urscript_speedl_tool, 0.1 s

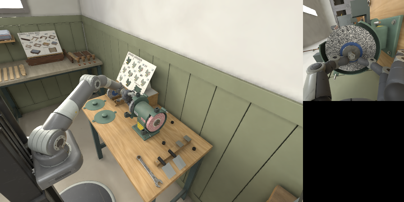R -68 715 945, 66 5 -75, 14 97 19, 23, tips 0 -24 158, 30 123 159, 0 22 160, -30 124 157. Base. Camera 882, 3 58 81, 100 -5 0

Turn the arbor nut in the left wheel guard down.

speedl(in_tool([0.092, -0.008, -0.005, 0.00, 0.00, 0.00]), a=5)
rq_move(219)
set_thumb([0.000, 0.000, 0.000])
set_index([0.000, 0.000, 0.000])
set_middle([0.000, 0.000, 0.000])
set_ring([0.000, 0.000, 0.000])
set_base([0.000, 0.000, 0.00])
